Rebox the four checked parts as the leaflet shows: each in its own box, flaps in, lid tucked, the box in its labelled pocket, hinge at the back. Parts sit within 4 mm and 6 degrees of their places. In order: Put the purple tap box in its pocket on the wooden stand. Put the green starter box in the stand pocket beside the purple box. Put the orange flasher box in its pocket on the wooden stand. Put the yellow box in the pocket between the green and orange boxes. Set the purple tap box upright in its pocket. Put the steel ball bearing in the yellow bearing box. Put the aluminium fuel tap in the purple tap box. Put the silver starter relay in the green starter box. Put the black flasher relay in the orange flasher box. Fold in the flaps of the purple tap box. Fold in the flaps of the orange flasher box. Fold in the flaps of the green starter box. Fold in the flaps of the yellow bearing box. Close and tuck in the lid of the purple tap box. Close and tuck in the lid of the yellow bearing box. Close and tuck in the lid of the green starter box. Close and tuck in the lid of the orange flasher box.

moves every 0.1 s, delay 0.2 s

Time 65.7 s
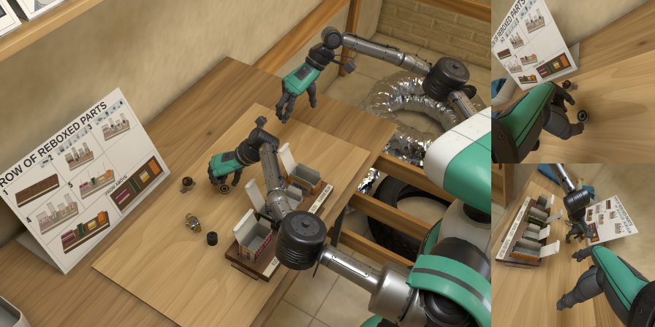C547 R542735528500600500416500446094t515492624i524602626m507601625r490540566l479539560e639709528 L489773492497600502599503484026t515482625i515425625m506457574r490460566l479461560e531716403

L500507500
hold
hold
Lt500496500i500503500
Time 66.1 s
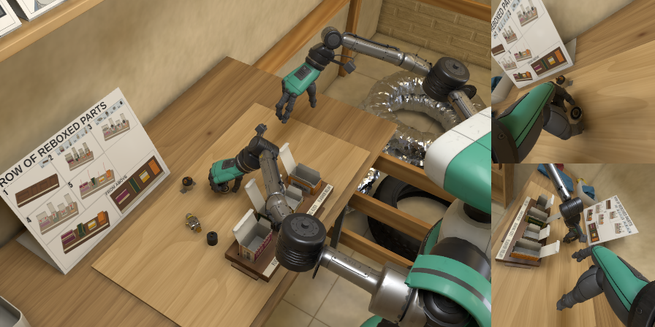C547 R542735528500600500416500446094t515492624i524602626m507601625r490540566l479539560e639709528 L489778492497600502599503484026t515482625i515425625m506457574r490460566l479461560e532718403

Lt500494500i500505500
Li500505500
Lt500494500i500505500
L499503499500500501500t500493500i499505500
Li500505500
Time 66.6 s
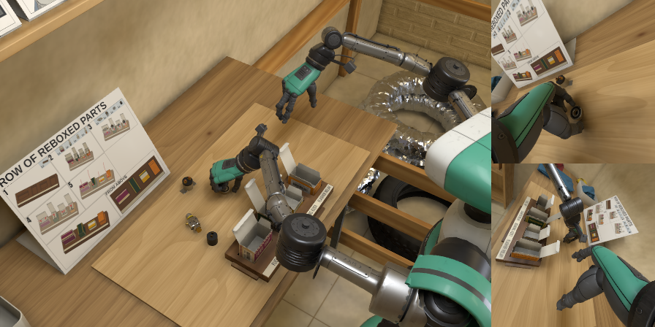C547 R542735528500600500416500446094t515492624i524602626m507601625r490540566l479539560e639709528 L490778492498600502599503484022t515480625i515429626m506457574r490460566l479461560e532718403

Lt500492499i500506500
Lt500491499i500506500
Lt500491499i500504500
Lt501492499i501504499l500500499
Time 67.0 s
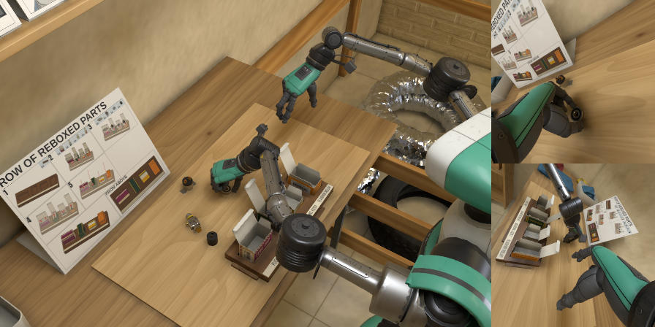C547 R542735528500600500416500446094t515492624i524602626m507601625r490540566l479539560e639709528 L490778492497600503599503484018t515479625i515435626m506457574r490460566l479461560e531718403

L497502499t501489498i501507498m500500497r500500497l500500498
L497496500l501500497
L498488500t501488497i501507498m500500497r500500497
L499476500t500489498m500500497r500500497l501499497
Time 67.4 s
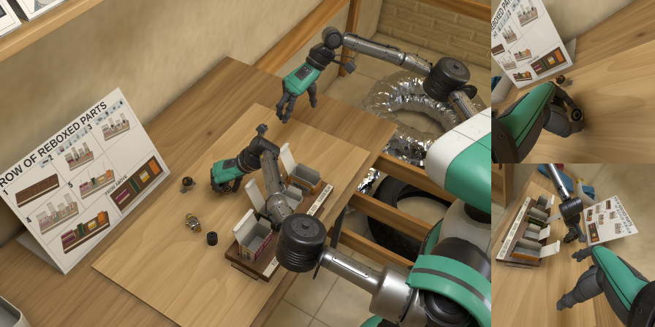C547 R542735528500600500416500446094t515492624i524602626m507601625r490540566l479539560e639709528 L490778492497600502599503484017t515478625i515437626m506456572r490460565l478461559e531718403

L501471499m500500497r500500497
L501474499
L501483500t501491498i501509498m500500497r500499498l500499498
L500492500
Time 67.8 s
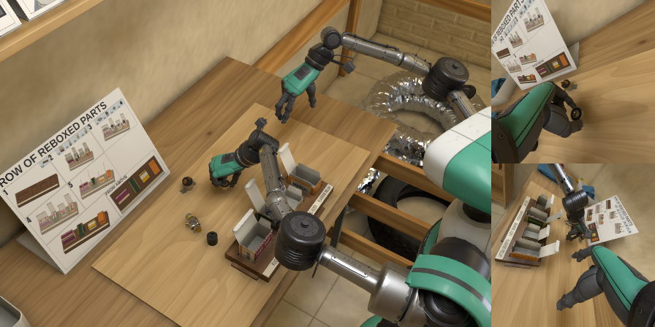C547 R542735528500600500416500446094t515492624i524602626m507601625r490540566l479539560e639709528 L489769492497600502599504484015t515476625i515435626m507456569r490460561l479460555e531714402

hold
hold
hold
L501489499
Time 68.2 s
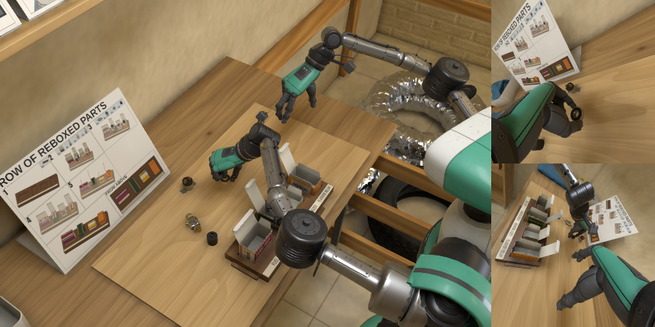C547 R541735528500600500416500446094t515492624i524602626m507601625r490540566l479539560e639709528 L489766492497600502599504484015t515476625i515435626m507456566r490459560l479459554e531713402

L504477498500498500500e502485500
L513462496500496500500
L524455493500494500500
L536454488500492500500
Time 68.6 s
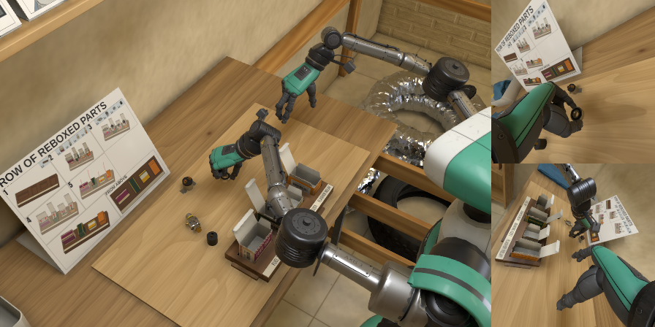C547 R541735528500600500416500446094t515492624i524602626m507601625r490540566l479539560e639709528 L490760492497600502599504486015t515476625i515435626m507456566r490459559l479459554e532708402

L544460484499491499500
L552471481499490499500e502479491
L556484480499490499500e502484494
L555499480499490500500e501491497
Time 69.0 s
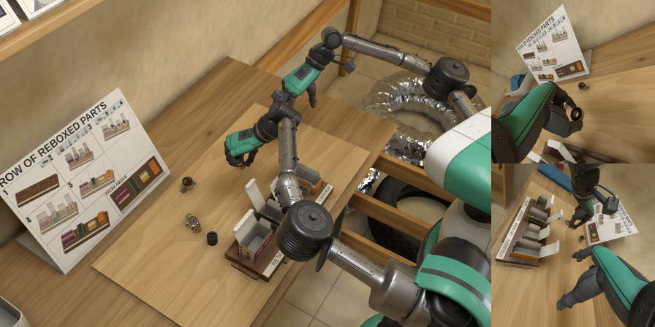C547 R542735528500600500416500446094t515492624i524602626m507601625r490540566l479539560e639709528 L505744487496600502600504496015t515476625i515435626m507456566r490459559l479459554e532700398

L551512482499490499500e500499501
L543528485499491499500e501505506
L535540489499492499500e502504507
L524547492499494499500e502505507
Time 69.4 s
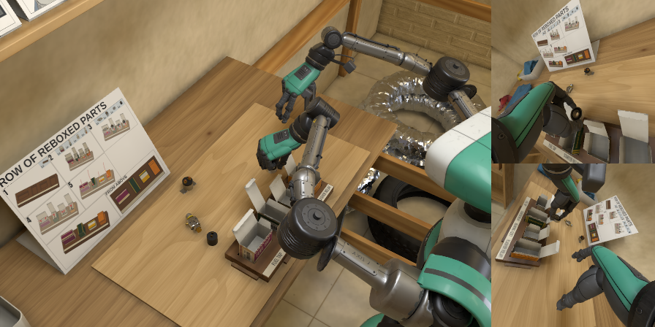C547 R542735528500600500416500446094t515492624i524602626m507601625r490540566l479539560e639709528 L526744479496600502599504510015t515476625i515435626m507456566r490459559l479459554e533698397

L515547494499496499500
L508537497500497499500
L503524499
L501511499
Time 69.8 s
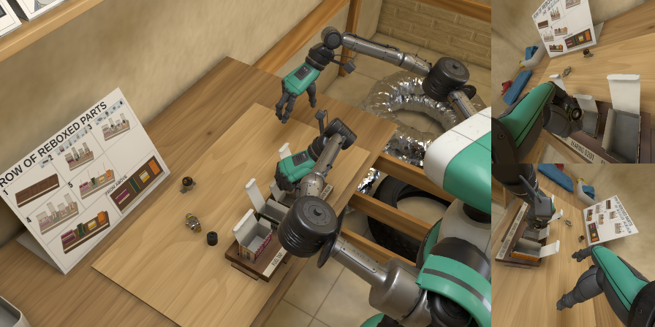C547 R542735528500600500416500446094t515492624i524602626m507601625r490540566l479539560e639709528 L534762476497600501598503517015t515476625i515435626m507456566r490459559l479459554e533702401

hold
hold
hold
L500506500499499500500
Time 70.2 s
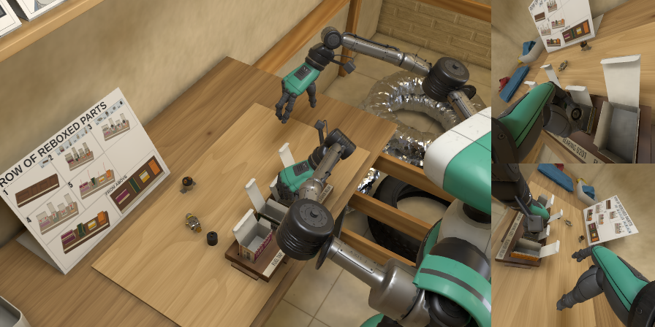C547 R542735528500600500416500446094t515492624i524602626m507601625r490540566l479539560e639709528 L535767476497600501598503518015t515476625i515435626m507456566r490459559l479459554e532704401

L500512500
L501514499500499501500
R500500500 L500510500t500494499i501507498r500499499
L501506499t500498500i500502500r500499500
